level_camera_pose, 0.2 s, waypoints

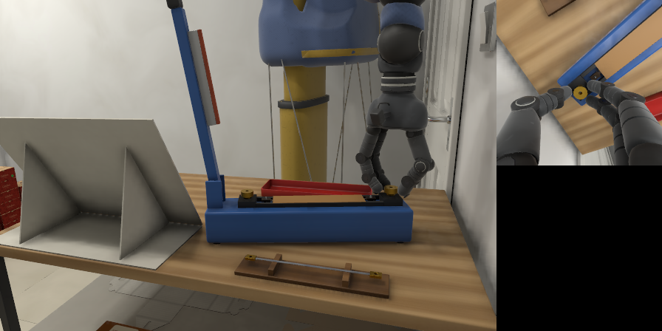R 271 246 714, 0 100 0, -66 0 75, 25, tips 0 -25 176, 15 23 178, -15 23 178. Base. Camera 356, -1 27 96, 100 4 0
R568562429500600500434500575025t500500500i500500500m500500500 B500500500

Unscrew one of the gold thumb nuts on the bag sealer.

R568562428500600500470500595025
